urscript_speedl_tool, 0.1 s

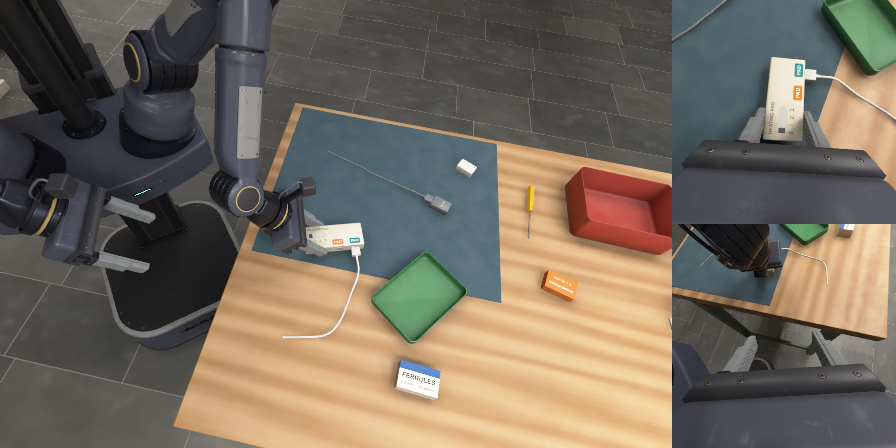R -276 558 300, 67 73 10, 13 2 -99, 80. L 7 689 389, 61 79 8, 13 0 -99, 52. Camera 708, 5 85 52, 100 -6 0

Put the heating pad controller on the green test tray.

speedl(in_tool([0.000, 0.000, 0.000, 0.00, 0.00, 0.00]), a=5) # right
rq_move(70) # right
speedl(in_tool([0.000, 0.000, 0.000, 0.00, 0.00, 0.00]), a=5) # left
rq_move(158) # left
